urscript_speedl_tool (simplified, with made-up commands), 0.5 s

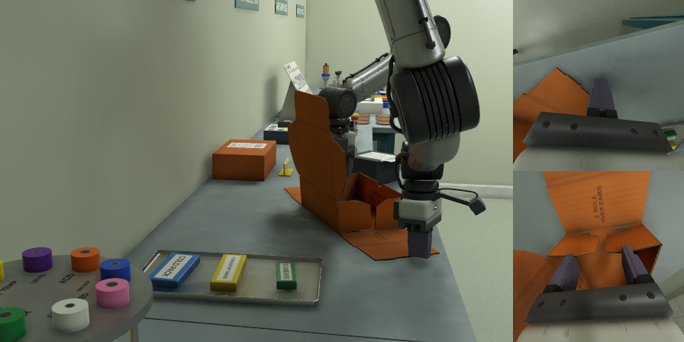R 186 347 1459, -5 100 -1, 95 5 29, 69. L 309 410 1084, 2 100 -7, -55 -5 -84, 0. Base. Camera 432, 0 23 97, 100 0 0

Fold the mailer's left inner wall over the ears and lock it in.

right: speedl(in_tool([0.000, 0.002, 0.005, 0.00, 0.00, 0.00]), a=5)
right: rq_move(65)
left: speedl(in_tool([-0.015, -0.001, 0.020, 0.00, 0.00, 0.03]), a=5)
left: rq_move(254)
set_base([0.000, 0.000, 0.000])
